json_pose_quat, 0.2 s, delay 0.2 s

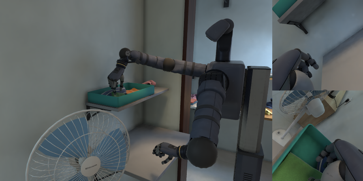R 594 143 1180, 9 -21 -97, 12 97 -19, 24, tips 15 20 124, 15 74 125, 7 44 74, -10 41 66, -22 39 59. L 309 208 857, 58 -6 -81, -80 9 -59, 33, tips 15 -13 124, 15 -80 125, 6 -44 74, -10 -40 66, -21 -39 59. Base. Camera -13 1108 1419, 44 -87 -21, -89 -45 0
{"right": {"position": [0.594, 0.143, 1.180], "rotation": [0.053, 0.055, 0.992, -0.101], "gripper": 0.024, "thumb": [0.015, 0.020, 0.124], "index": [0.015, 0.074, 0.125], "middle": [0.007, 0.044, 0.074], "ring": [-0.010, 0.041, 0.066], "little": [-0.022, 0.039, 0.059]}, "left": {"position": [0.309, 0.208, 0.857], "rotation": [0.206, -0.636, 0.708, -0.230], "gripper": 0.033, "thumb": [0.015, -0.013, 0.124], "index": [0.015, -0.080, 0.125], "middle": [0.006, -0.044, 0.074], "ring": [-0.010, -0.040, 0.066], "little": [-0.021, -0.039, 0.059]}, "base": [0.000, 0.000, 0.000]}

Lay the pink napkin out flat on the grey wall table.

{"right": {"position": [0.593, 0.126, 1.203], "rotation": [0.023, 0.131, 0.985, -0.109], "gripper": 0.026, "thumb": [0.015, 0.019, 0.124], "index": [0.015, 0.075, 0.125], "middle": [0.007, 0.043, 0.073], "little": [-0.021, 0.039, 0.058]}, "left": {"position": [0.309, 0.207, 0.857], "gripper": 0.034, "index": [0.015, -0.079, 0.125], "middle": [0.006, -0.044, 0.073], "little": [-0.022, -0.040, 0.059]}}
